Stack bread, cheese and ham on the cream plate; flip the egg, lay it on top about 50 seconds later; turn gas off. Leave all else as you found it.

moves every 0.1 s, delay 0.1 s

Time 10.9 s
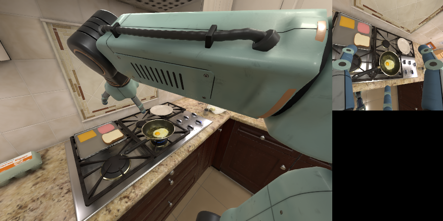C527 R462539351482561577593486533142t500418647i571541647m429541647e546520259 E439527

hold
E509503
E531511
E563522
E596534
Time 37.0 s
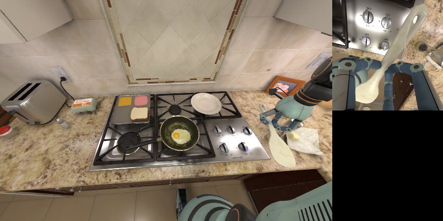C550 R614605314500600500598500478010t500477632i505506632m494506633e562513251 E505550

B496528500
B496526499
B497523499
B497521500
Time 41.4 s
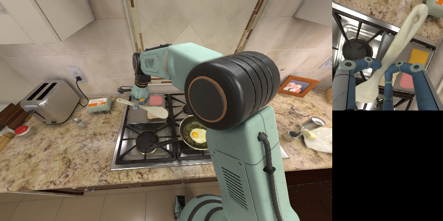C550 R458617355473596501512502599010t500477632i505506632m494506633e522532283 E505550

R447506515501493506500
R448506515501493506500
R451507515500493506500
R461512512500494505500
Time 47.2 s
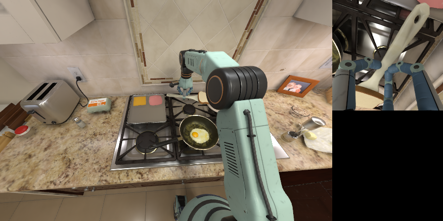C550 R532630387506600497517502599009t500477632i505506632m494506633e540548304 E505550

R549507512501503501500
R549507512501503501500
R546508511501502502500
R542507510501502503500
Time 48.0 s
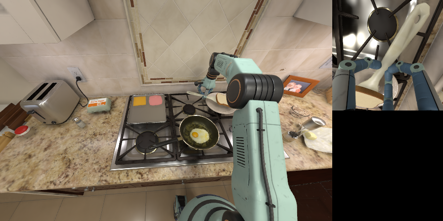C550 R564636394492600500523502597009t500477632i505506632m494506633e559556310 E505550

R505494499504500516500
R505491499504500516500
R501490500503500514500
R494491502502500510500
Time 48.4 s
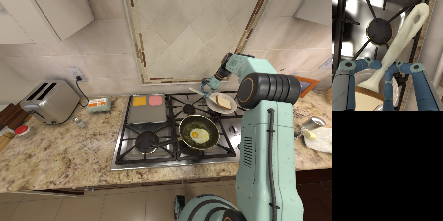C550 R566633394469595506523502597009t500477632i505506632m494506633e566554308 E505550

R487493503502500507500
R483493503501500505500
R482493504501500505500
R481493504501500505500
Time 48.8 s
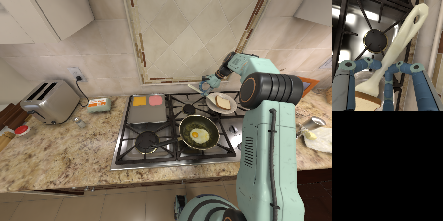C550 R560630396459591508523502597009t500477632i505506632m494506633e567554307 E505550

R480491504501500504500
R479488505501500503500
R478484505500500501500
R478480505499500498500
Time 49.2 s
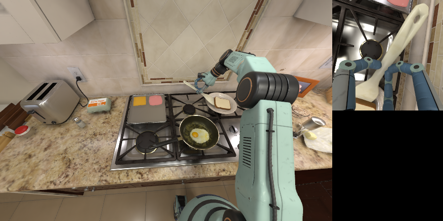C550 R551625398454588509523502597009t500477632i505506632m494506633e565554308 E505550

R480480505499500497500
R484484504500500497500
R490490502500500498500
R495494501
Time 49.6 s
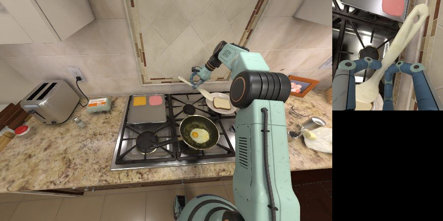C550 R543618399458590509523501597009t500477632i505506632m494506633e560553308 E505550

hold
R500500500
hold
hold
R495500496499496499500
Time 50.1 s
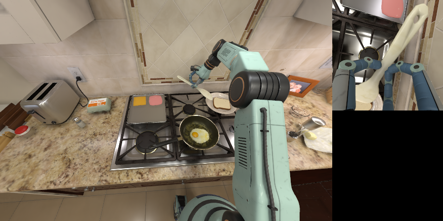C550 R542617400458590508523501597009t500477632i505506632m494506633e559553308 E505550

R487500492499491498500
R475499485499484497500
R464498477499476497500
R454498470499469496500
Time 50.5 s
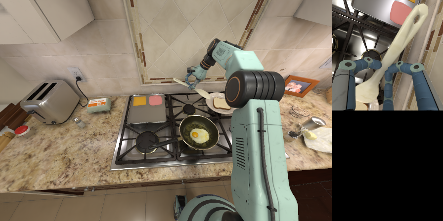C550 R535617395460592500505502600009t500477632i505506632m494506633e556553308 E505550

R447499466500465495500
R445498464501464494500
R445498464501464495500
R445498464501463495500
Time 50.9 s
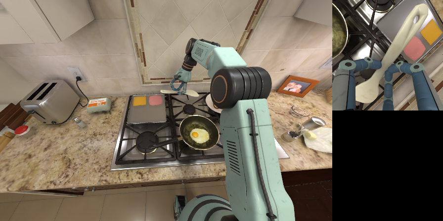C550 R512616379473595483455503589009t500477632i505506632m494506633e543548305 E505550

R445499464502463495500
R446499464503465496500
R447500464502468497500
R448502465501471498500
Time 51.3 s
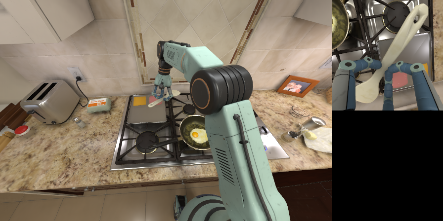C550 R489616364491597476416505554009t500477632i505506632m494506633e528545299 E505550

R450506467499475499500
R453509469498480500500
R454511470497483501500
R457512471495486501500
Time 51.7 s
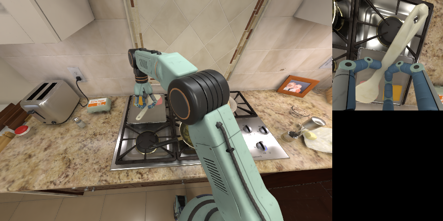C550 R468619349501596474402507521009t500477632i505506632m494506633e515546294 E505550

R460514473495488500500
R468518481496491500500
R478521489497494501500
R489523497
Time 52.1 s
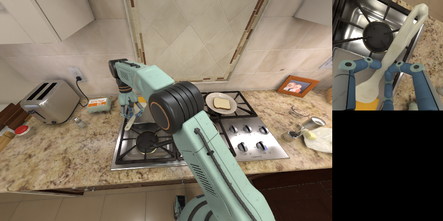C550 R452626339506595468400508504009t500477632i505506632m494506633e504553293 E505550

R496523502
R500519503
R500514502
R500507500
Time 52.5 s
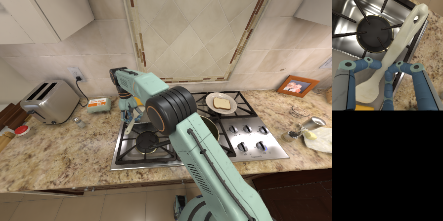C550 R450635340506594467400507502009t500477632i505506632m494506633e501558294 E505550

R500503500
hold
hold
hold
R499500508500500499500
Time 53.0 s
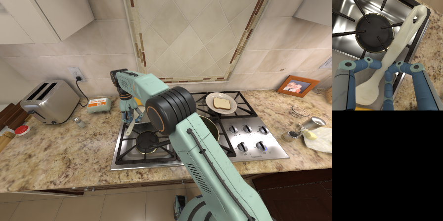C550 R450636340506594468400507503009t500477632i505506632m494506633e501558295 E505550

R498500515
R498501519
R498502520501498500500
R500504520503497501500
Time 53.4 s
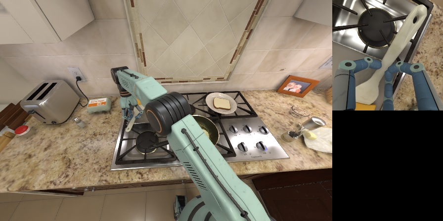C550 R450636346507594468400508502009t500477632i505506632m494506633e499565298 E505550

R502506519504496502500
R503507519505495502500
R502508519505494502500
R502508519506494502500
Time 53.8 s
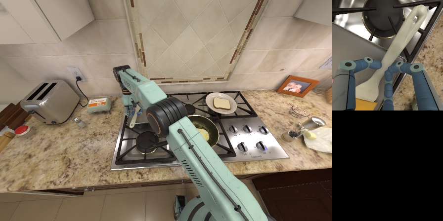C550 R450639355507596475400506496009t500477632i505506632m494506633e498573301 E505550

R503508518506495502500
R503507515507496503500
R502507511509496503500
R501504503513497502500
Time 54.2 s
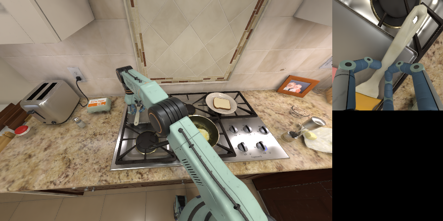C550 R451642362504599484401503489009t500477632i505506632m494506633e499574302 E505550

R501501496517499502500
R502494492519500503500
R502490491518500503500
R501493494511500501500
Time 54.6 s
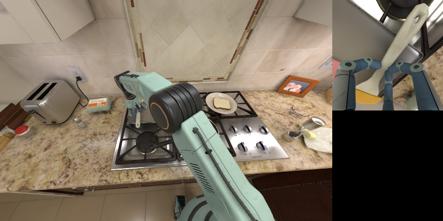C550 R452642362501600509401502488009t500477632i505506632m495506633e504554294 E505550

R500498498504500500500
hold
hold
hold
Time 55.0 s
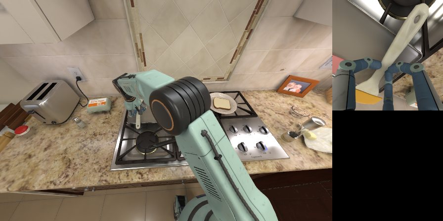C550 R452640361500599516401502488009t500477632i505506632m495506633e505547289 E505550

R502499499500502500500
R503499498500504500500
R506498497500507500500
R508497496501510500500
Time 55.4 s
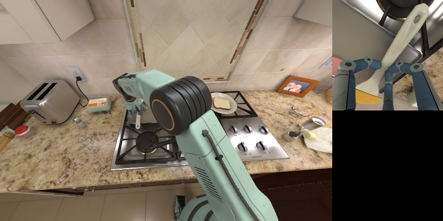C550 R453640360501599516400502492009t500477632i505506632m495506633e506547289 E505550

R512495496501514500500
R514494497500517500500
R517494498499520500500
R519493500500522500500
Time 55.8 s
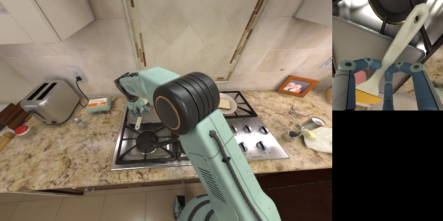C550 R458638359504599516401502514009t500477632i505506632m495506633e508544288 E505550

R521493503500523499500
R522493506500522499500
R523493509500523500500
R524493511500522500500
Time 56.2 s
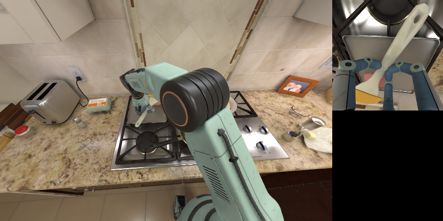C550 R468635360509599513411502546009t500477632i505506632m495506633e511542288 E505550

R526493513500522500500
R527494515500522499500
R529493518500523499500
R532493520500523500500
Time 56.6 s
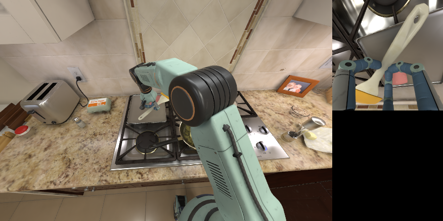C550 R479632366513599509432502573009t500477632i505506632m495506633e515542291 E505550

R535494521500522500500
R537496520500521500500
R538497519500519501500
R540498520500518501500
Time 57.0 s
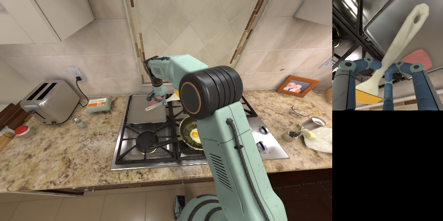C550 R495630375514599505459502591009t500477632i505506632m495506633e521544296 E505550

R542499519499517502500
R544500519499517502500
R544500518500517502500
R546501518500517502500
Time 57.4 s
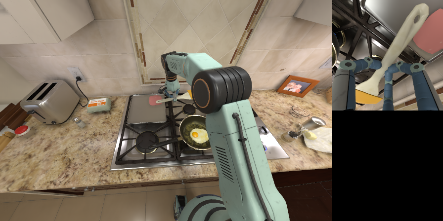C550 R513630383512599500485502599009t500477632i505506632m495506633e530547301 E505550

R548500519500516502500
R550500519500516503500
R551500518501516503500
R552500518501517502500
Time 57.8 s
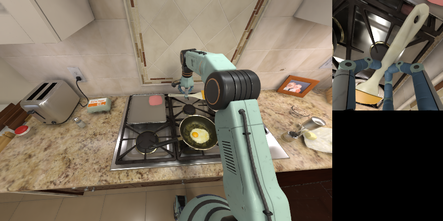C550 R534630391506600497509502600009t500477632i505506632m495506633e540551306 E505550

R553500518501516502500
R552498516501515504500
R544493512503512508500
R534488508505509512500
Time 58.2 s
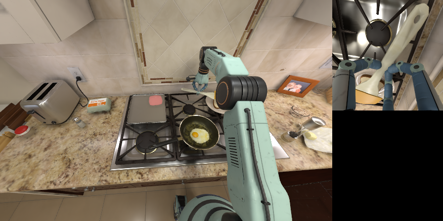C550 R557629397500600498532502595009t500477632i505506632m495506633e552559312 E505550

R523482502507505517500
R516478498508502520500
R514477496509501522500
R515479495509501523500
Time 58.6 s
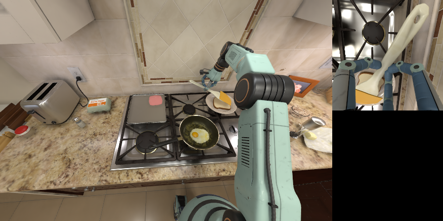C550 R566621399474596509538502592009t500477632i505506632m495506633e564555309 E505550

R518480493510501524500
R520482493510501523500
R523482492510501524500
R526482490510501524500
